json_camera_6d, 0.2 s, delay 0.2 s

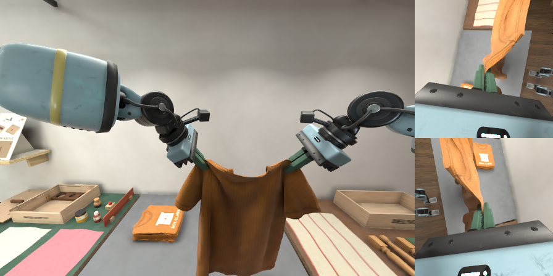R 232 84 397, -49 67 56, 4 -63 78, 3. L -9 79 408, 53 67 52, -3 63 -78, 3. Base. Head 3 14. Camera 674, 0 -97 -24
{"right": {"position": [0.232, 0.084, 0.397], "rotation": [-0.873, -0.398, -0.281, 0.036, -0.628, 0.777], "gripper": 0.003}, "left": {"position": [-0.009, 0.079, 0.408], "rotation": [0.850, -0.391, -0.352, -0.032, 0.629, -0.777], "gripper": 0.003}, "base": [0.000, 0.000, 0.000], "head": [0.054, 0.245]}

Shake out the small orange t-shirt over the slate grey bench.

{"right": {"position": [0.238, 0.090, 0.392], "rotation": [-0.900, -0.361, -0.245, 0.030, -0.612, 0.790], "gripper": 0.000}, "left": {"position": [-0.013, 0.084, 0.403], "rotation": [0.879, -0.355, -0.319, -0.038, 0.613, -0.789], "gripper": 0.000}, "base": [0.000, 0.000, 0.000], "head": [0.053, 0.247]}
